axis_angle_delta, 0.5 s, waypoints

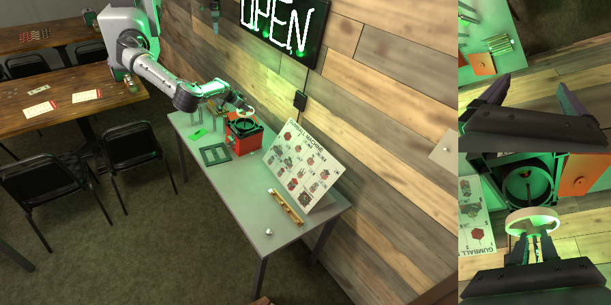R 547 -110 1007, 63 32 -71, -45 89 0, 26. L 395 506 1212, 0 0 -100, 0 100 0, 94. Base. Camera 398 -1336 1854, 3 72 -70, 100 -5 0

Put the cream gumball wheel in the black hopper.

right position: 0.0 0.0 -9.5; rotation: 0.51 -0.83 0.23 0.2; gripper: 0.0
left position: 0.0 0.0 0.0
base: 0.0 0.0 0.0
